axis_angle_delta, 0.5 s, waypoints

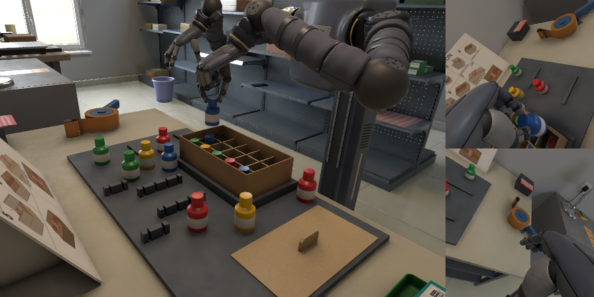R 473 -246 191, 0 0 -100, 100 0 0, 96, tips 15 -12 123, 21 106 124, 4 106 125, -13 107 122, -28 104 102. L 523 125 176, 0 0 -100, -96 27 0, 9, tips 15 -29 124, 15 -62 125, 7 -44 65, -9 -40 58, -21 -40 53. Base. Camera 824 847 386, -38 -83 -41, -91 41 3

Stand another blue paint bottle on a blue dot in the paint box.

right position: 0.0 0.0 0.0; rotation: -0.92 -0.34 -0.18 0.1
left position: 0.7 7.5 -0.9; rotation: 0.73 0.69 0.02 0.1; gripper: 0.0; thumb: 0.1 -1.0 -0.3; index: 0.2 1.1 -0.3; middle: 0.0 -0.1 -0.3; ring: -0.1 -0.1 -0.1; little: 0.0 -0.2 -0.2
base: 0.0 0.0 0.0
